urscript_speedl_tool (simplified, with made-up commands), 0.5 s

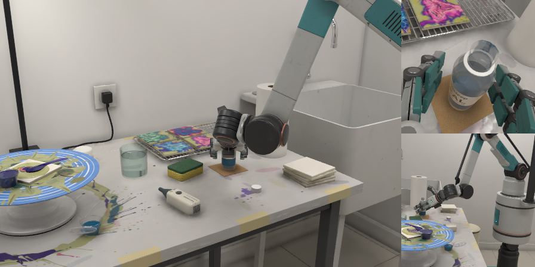R 89 477 1260, 6 57 82, 100 -1 -7, 72. Camera 534, 0 32 95, 100 0 0

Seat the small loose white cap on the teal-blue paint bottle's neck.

speedl(in_tool([-0.014, 0.013, -0.102, 0.27, -0.21, -0.38]), a=5)
rq_move(103)
